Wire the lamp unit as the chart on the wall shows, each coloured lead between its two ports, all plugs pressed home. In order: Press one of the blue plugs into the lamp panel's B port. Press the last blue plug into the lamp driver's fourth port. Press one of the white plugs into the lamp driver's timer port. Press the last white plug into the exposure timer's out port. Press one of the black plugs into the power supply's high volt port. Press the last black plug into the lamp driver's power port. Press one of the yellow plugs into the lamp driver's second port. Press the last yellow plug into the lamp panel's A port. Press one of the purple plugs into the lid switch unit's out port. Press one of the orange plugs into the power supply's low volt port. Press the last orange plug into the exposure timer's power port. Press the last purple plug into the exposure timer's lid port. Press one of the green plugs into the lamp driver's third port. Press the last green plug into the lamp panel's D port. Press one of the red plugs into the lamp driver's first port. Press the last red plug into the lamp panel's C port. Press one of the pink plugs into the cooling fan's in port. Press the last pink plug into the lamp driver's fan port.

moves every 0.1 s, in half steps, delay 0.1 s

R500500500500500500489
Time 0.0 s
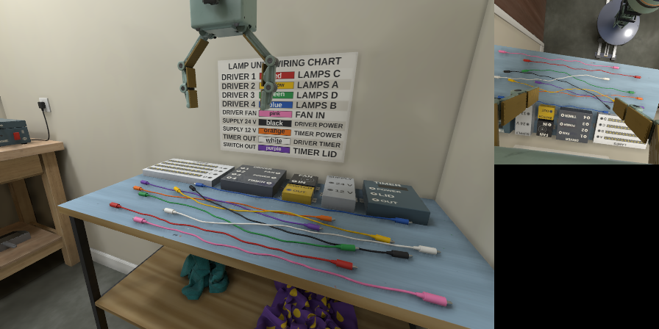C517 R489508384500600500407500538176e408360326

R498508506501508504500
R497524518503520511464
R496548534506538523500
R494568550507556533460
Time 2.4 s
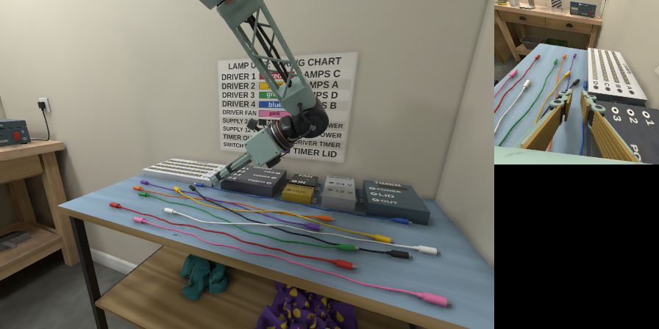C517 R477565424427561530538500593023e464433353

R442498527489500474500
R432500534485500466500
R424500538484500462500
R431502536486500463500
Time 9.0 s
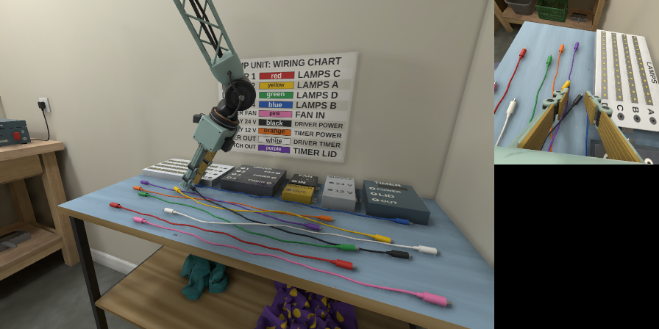C517 R454569431451585521539500592044e438407364

R500498500
R501494502
R504494509
R508498517
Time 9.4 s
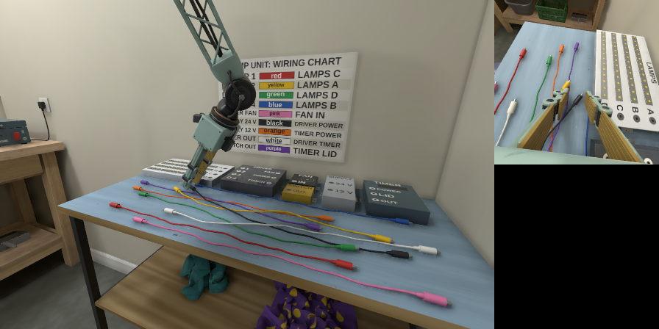C517 R454569431451585521539500592045e438407364

hold
hold
R500500500
hold
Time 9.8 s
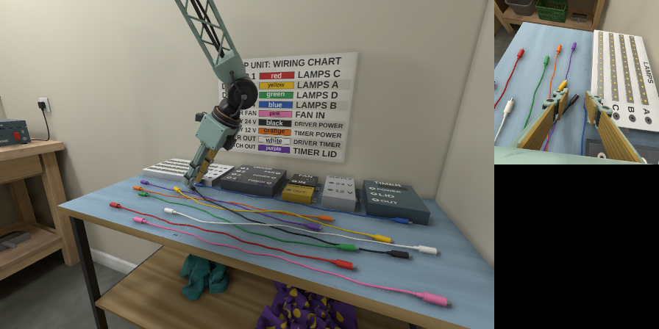C517 R455569433451585520538500592045e438408365

hold
R500504500
R500508500
R499506498
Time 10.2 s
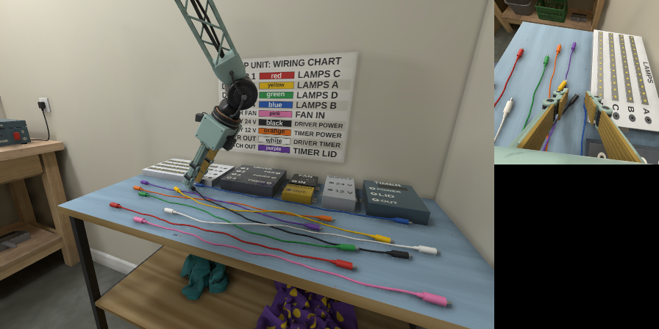C517 R455569433451585521539500592045e438408365

R497504495
R496504493
R496504491
R496504493
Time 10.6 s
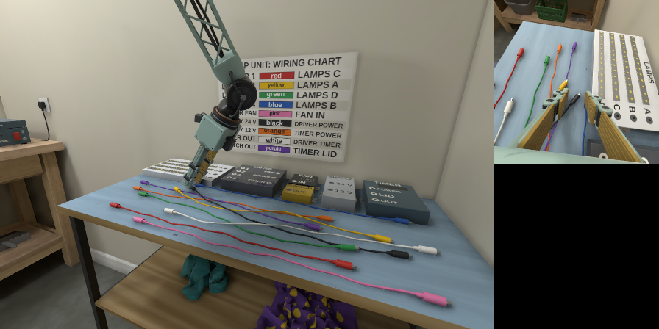C517 R454569432451585521539499592045e438407364

R499502498
R500498500
R500494500
hold
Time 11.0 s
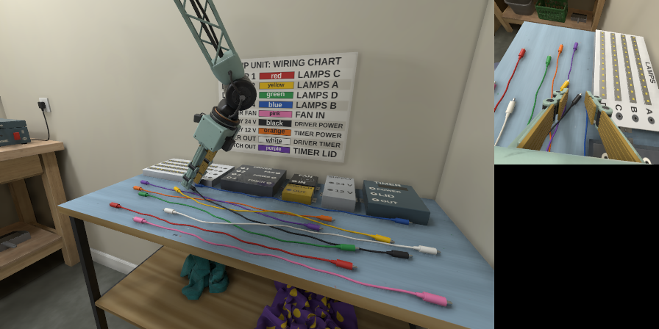C517 R454569432451585521539500592045e438407364

hold
hold
hold
hold
